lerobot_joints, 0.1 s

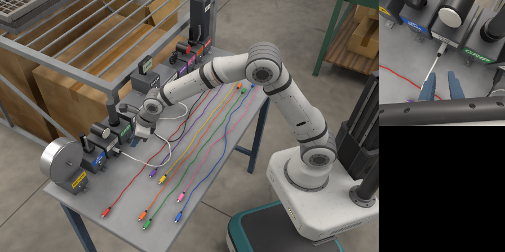R joints 27 30 97 8 28 -16, 645 -276 933, 41 -13 -91, -29 -96 1, 22. Torso joints 431. Base. Camera 711 588 1956, -21 -63 -75, -95 31 0
{"j1.pos": 26.6, "j2.pos": 30.3, "j3.pos": 96.6, "j4.pos": 8.1, "j5.pos": 28.4, "j6.pos": -16.2, "grip.pos": 20, "t1.pos": 431.3, "forward.pos": 0.0, "left.pos": 0.0, "turn_left.pos": 0.0}

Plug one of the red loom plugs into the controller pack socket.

{"j1.pos": 24.0, "j2.pos": 31.3, "j3.pos": 94.9, "j4.pos": 13.3, "j5.pos": 30.2, "j6.pos": -27.0, "grip.pos": 20, "t1.pos": 431.3, "forward.pos": 0.1, "left.pos": 0.0, "turn_left.pos": 0.0}
